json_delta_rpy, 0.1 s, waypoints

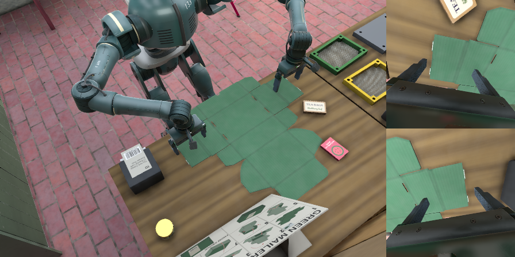R 495 -220 57, -1 6 -100, -3 -100 -6, 110. L 505 258 54, 0 -6 -100, -2 -100 6, 110. Base. Camera 970 -435 957, -49 24 -84, 57 82 -9

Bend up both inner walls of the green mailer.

{"right": {"position": {"x": -0.5, "y": 0.8, "z": -4.4}, "rotation": {"roll": -0.4, "pitch": -0.3, "yaw": 0.0}}, "left": {"position": {"x": -1.4, "y": 0.2, "z": -4.4}, "rotation": {"roll": 0.5, "pitch": 0.3, "yaw": 0.1}}, "base": {"forward": 0.1, "left": 0.1, "turn_left": 0.0}}
